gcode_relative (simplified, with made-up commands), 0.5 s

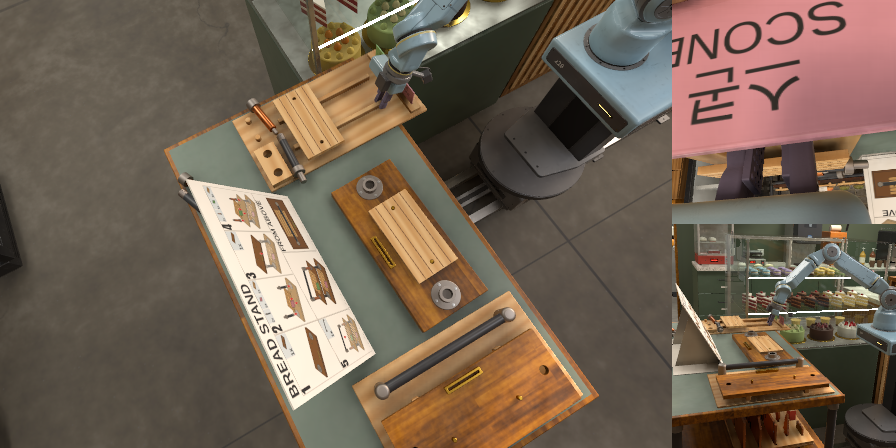R 697 -163 24, 35 0 -94, 0 100 0, 12. Base. Camera 1064 328 853, -11 -30 -95, -87 49 -5

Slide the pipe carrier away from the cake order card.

G91 G1 X-32.0 Y0.2 Z0.0 A0.0 B0.0 C0.0 S0.4
